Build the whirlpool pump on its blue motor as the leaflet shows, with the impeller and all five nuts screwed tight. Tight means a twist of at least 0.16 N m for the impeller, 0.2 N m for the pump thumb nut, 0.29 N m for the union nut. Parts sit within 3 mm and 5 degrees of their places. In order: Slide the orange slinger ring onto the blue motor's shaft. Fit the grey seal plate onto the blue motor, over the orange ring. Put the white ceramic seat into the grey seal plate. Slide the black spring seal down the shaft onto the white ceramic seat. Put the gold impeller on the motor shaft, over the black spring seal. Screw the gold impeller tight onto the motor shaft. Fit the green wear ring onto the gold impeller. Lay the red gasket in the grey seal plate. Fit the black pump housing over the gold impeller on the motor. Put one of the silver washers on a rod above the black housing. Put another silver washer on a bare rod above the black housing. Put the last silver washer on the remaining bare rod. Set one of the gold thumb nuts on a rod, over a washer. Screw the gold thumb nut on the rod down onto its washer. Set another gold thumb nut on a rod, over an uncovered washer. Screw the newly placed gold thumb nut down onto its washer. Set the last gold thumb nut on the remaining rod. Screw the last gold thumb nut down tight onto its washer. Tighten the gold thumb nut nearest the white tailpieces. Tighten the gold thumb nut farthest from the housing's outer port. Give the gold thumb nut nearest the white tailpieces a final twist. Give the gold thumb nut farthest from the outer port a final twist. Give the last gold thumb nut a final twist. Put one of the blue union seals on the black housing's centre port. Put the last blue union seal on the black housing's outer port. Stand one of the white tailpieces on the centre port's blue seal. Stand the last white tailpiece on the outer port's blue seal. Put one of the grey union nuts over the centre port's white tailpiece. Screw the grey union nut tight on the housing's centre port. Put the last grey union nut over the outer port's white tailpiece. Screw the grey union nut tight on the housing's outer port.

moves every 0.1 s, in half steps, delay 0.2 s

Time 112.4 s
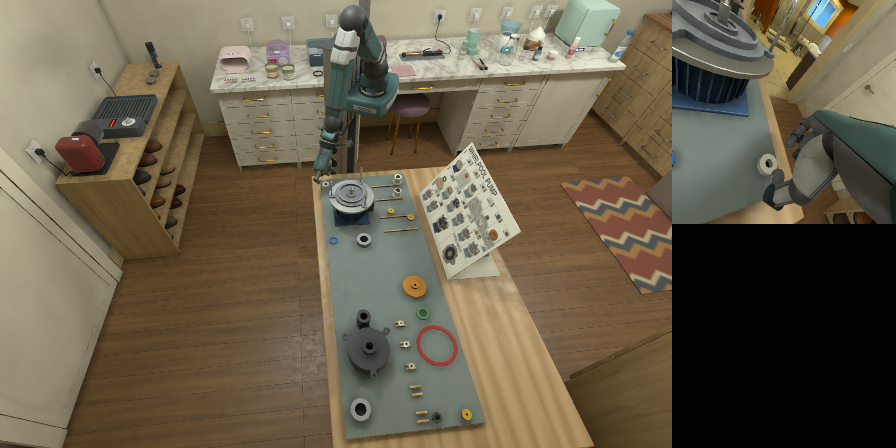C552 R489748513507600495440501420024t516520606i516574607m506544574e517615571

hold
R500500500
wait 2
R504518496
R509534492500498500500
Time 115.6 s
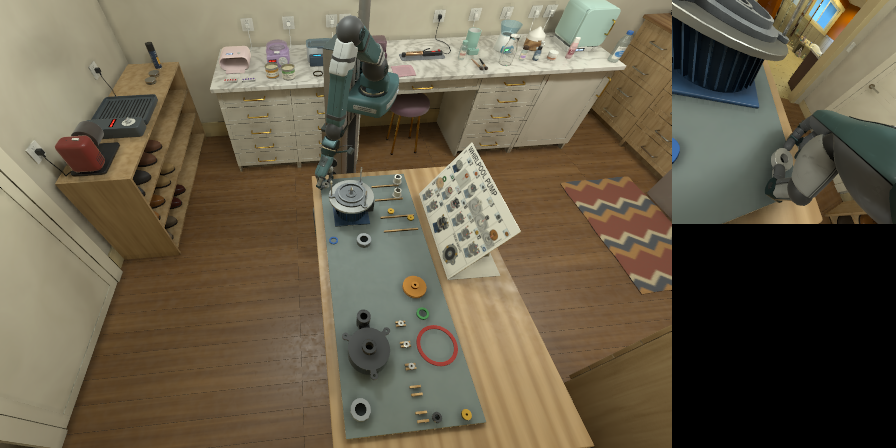C552 R490756512507600495441500419014t517526607i518566608m506544565e514621565

Rt501505498i501493497m500501499
Rt500506498i501492497
Rt500505498i501493497
Rt500504498i501494498
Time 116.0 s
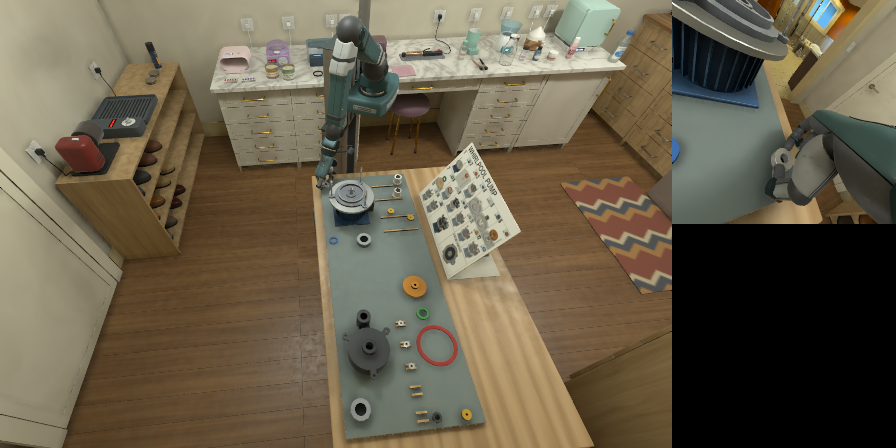C552 R490756512507600495441500419014t517526607i518566608m506544563e514621565

Rt500505498i501493497
Rt500504498i501494498
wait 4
R500494500
R500488500
R500482500
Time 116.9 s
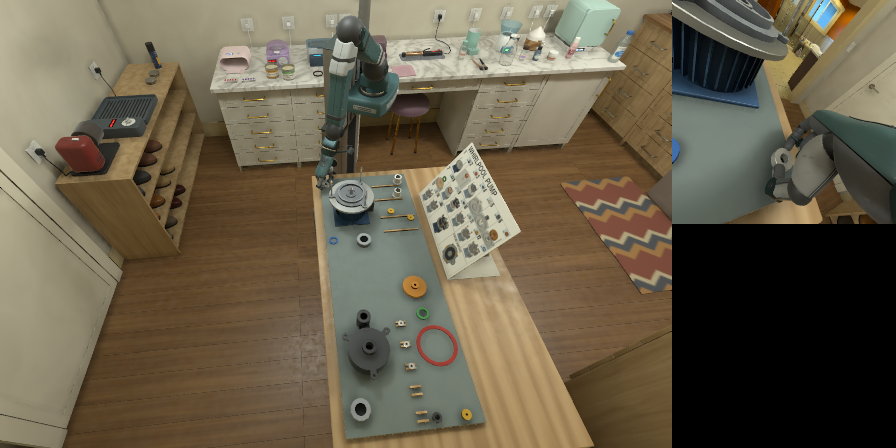C552 R490756512507600495441500419015t517526607i518566608m506545563e514621565

R500478500
R500464500
R500448500
R501424499
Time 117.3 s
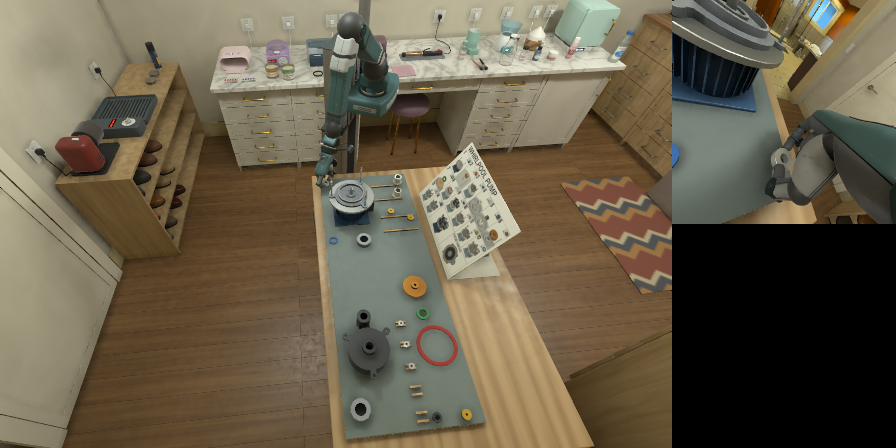C552 R490753512507600495441500419015t517526607i518566608m506545563e516618567

R502408496500498500500
R512404484500496500500
R522408467500492500500t500505498i501493497
R536424447501486499500t500506497i501492496
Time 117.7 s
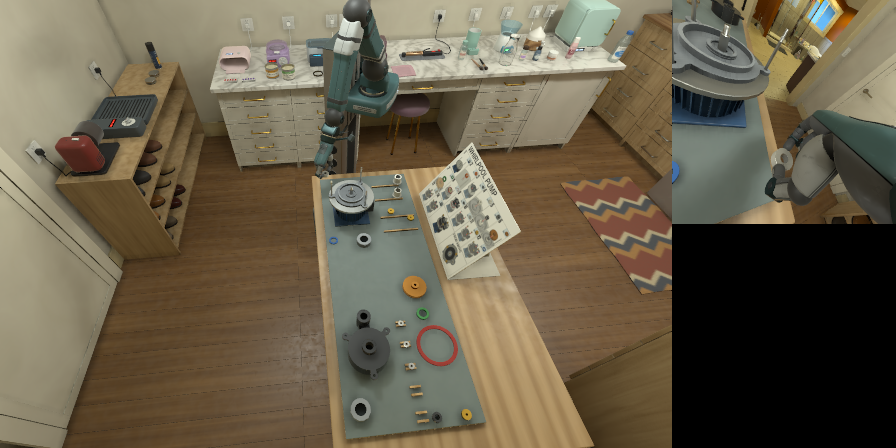C552 R490737511507600495441500419015t517526607i518566608m506545563e521609578

R548440431501484499500t500505498i501493497
R553456421500482500500t500504498i501494498
R559468416500482500500t500505498i501493497
R560474414500482500500t500506497i501492496
